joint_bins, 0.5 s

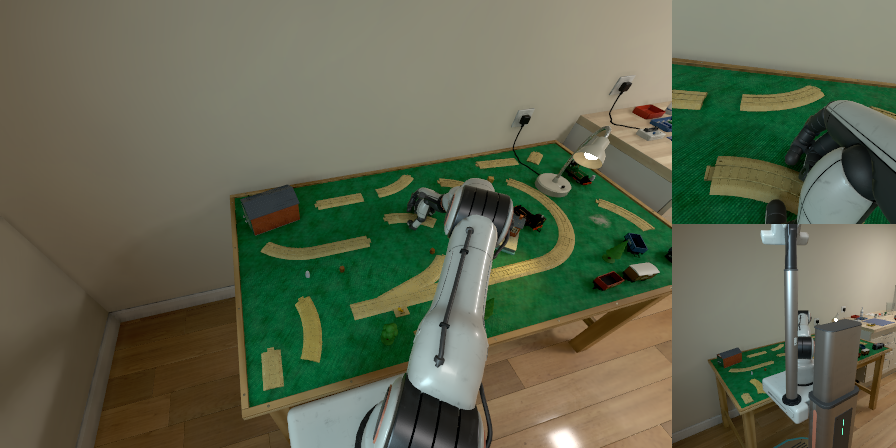R joints 39 71 60 -105 -38 129, 760 -370 746, 16 37 -91, 92 -38 1, 31, tips 24 29 156, 24 102 158, 9 62 105, -14 57 94, -31 56 85. Torso joints 551. Base. Head -16 47. Camera 18 133 1617, 66 -19 -73, -27 -96 0

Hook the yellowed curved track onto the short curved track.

128 127 129 129 129 127 43 128 132 127 129 123 127 128 128 128 128 128 128 128 128 128 128 128 128 128 128 128
